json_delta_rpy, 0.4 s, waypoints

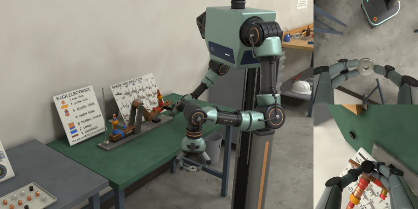R 125 -582 109, -4 -90 -43, 56 33 -76, 14, tips 0 -14 144, 12 16 147, -12 19 147. L 412 330 237, 0 1 -100, -86 51 0, 28, tips 0 25 130, 12 -21 131, -12 -20 131. Base. Camera 906 1332 940, -31 -88 -36, -94 33 -1

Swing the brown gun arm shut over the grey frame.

{"right": {"position": {"x": -8.4, "y": -5.4, "z": 83.0}, "rotation": {"roll": -10.1, "pitch": 15.6, "yaw": -1.2}, "grip": 0.00, "thumb": {"thumb_x": 0.0, "thumb_y": 25.2, "thumb_z": -14.4}, "index": {"index_x": 0.0, "index_y": -27.0, "index_z": -13.0}, "middle": {"middle_x": 0.0, "middle_y": -28.0, "middle_z": -12.0}}, "left": {"position": {"x": -0.2, "y": 1.0, "z": -0.4}, "rotation": {"roll": -0.6, "pitch": 0.1, "yaw": -0.5}, "grip": 0.11, "thumb": {"thumb_x": 0.0, "thumb_y": -15.2, "thumb_z": -7.3}, "index": {"index_x": 0.0, "index_y": 13.0, "index_z": -6.1}, "middle": {"middle_x": 0.0, "middle_y": 12.7, "middle_z": -6.0}}, "base": {"forward": -0.3, "left": 0.2, "turn_left": 0.1}}
